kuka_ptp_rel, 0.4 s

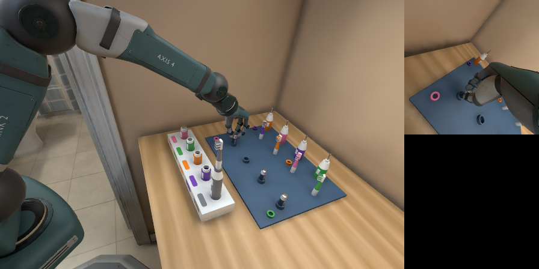R joints 29 29 96 18 0, 607 -292 58, 0 0 -100, 87 -49 0, 7, tips 16 36 124, 21 57 125, 4 57 125. Torso joints 516. Base. Camera 53 -459 485, 70 38 -61, 49 -87 2

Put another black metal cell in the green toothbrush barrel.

PTP_REL {A1 0.02, A2 -1.60, A3 -0.33, A4 1.92, A5 -0.02}
GRIP(0.0)
SET_thumb({thumb_x -0.7, thumb_y -1.9, thumb_z 0.3})
SET_index({index_x -0.2, index_y -1.0, index_z -0.6})
SET_middle({middle_x 0.0, middle_y -0.4, middle_z 0.2})
